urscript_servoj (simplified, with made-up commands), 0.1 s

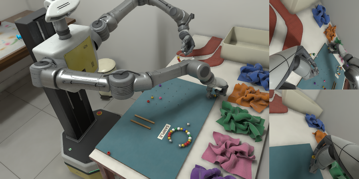R joints 91 10 -79 49 78 -49 24, 817 144 12, 1 1 -100, 79 61 2, 6, tips 17 34 122, 18 67 124, 7 47 80, -11 44 71. L joints 84 95 -84 110 143 -41 80, 603 308 139, 1 -98 -17, -58 -14 80, 1, tips 17 -39 134, 17 -63 135, 7 -49 68, -11 -47 60. Torso joints 514. Camera 888 -717 786, -41 64 -65, 89 45 -11
right: servoj([1.5814, 0.1824, -1.3753, 0.8534, 1.3618, -0.8519, 0.4211])
right: rq_move(240)
right: set_thumb([0.017, 0.034, 0.122])
right: set_index([0.018, 0.067, 0.124])
right: set_middle([0.007, 0.047, 0.080])
right: set_ring([-0.011, 0.044, 0.071])
left: servoj([1.4586, 1.6546, -1.4699, 1.9137, 2.4886, -0.7158, 1.3885])
left: rq_move(252)
left: set_thumb([0.017, -0.039, 0.134])
left: set_index([0.017, -0.063, 0.135])
left: set_middle([0.007, -0.049, 0.068])
left: set_ring([-0.011, -0.047, 0.060])
set_torso([0.514])

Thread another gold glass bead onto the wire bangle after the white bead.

right: servoj([1.5812, 0.1821, -1.3756, 0.8529, 1.3620, -0.8522, 0.4203])
right: rq_move(252)
right: set_thumb([0.018, 0.038, 0.122])
right: set_index([0.019, 0.062, 0.124])
right: set_ring([-0.011, 0.044, 0.072])
left: rq_move(255)
left: set_thumb([0.024, -0.054, 0.129])
left: set_index([0.020, -0.046, 0.128])
